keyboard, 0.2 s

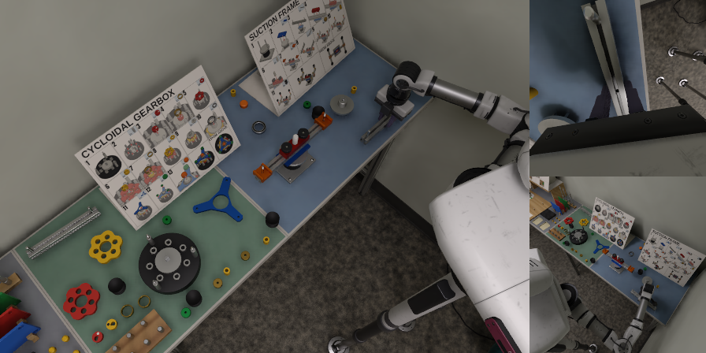R 417 1205 823, -1 100 0, 69 0 -73, 26. Base. Camera 1227, 1 89 45, 100 -1 0

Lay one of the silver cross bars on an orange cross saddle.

> x26
